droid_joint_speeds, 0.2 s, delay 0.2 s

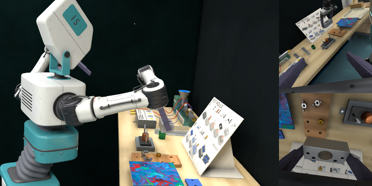R joints 112 40 -92 106 -98 100 -87, 518 -217 1067, 39 -23 -89, 50 86 -1, 120. L joints -4 68 62 112 -48 100 -40, 314 341 1199, 42 -77 -48, -91 -35 -22, 128. Torso joints 341. Base. Camera -412 -1364 1493, 54 82 -19, 84 -54 8

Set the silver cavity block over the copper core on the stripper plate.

[-0.04, -0.71, 0.03, -0.39, 0.04, 0.06, 0.32, 0.14, 0.00, 0.00, 0.00, 0.00, 0.00, 0.00, 0.00, 0.00, 0.000, 0.000, 0.000, 0.00]
